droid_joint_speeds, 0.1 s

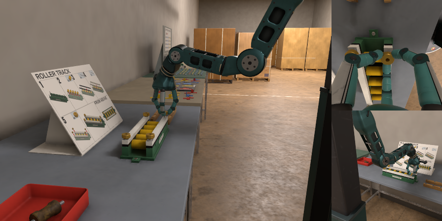R joints 21 17 86 -10 -64 -165, 506 -184 86, 0 0 -100, -82 58 0, 21, tips 0 -18 152, 17 10 152, -16 9 152. Torso joints 826. Base. Camera 442 895 349, 5 -97 -23, -100 -5 0

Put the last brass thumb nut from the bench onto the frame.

[-0.03, 0.02, -0.09, -0.14, 0.03, 0.23, 0.96, 0.000, 0.000, 0.000, 0.000, 0.000, 0.000, 0.000, 0.000, 0.000, 0.000, 0.000, 0.000, 0.00]
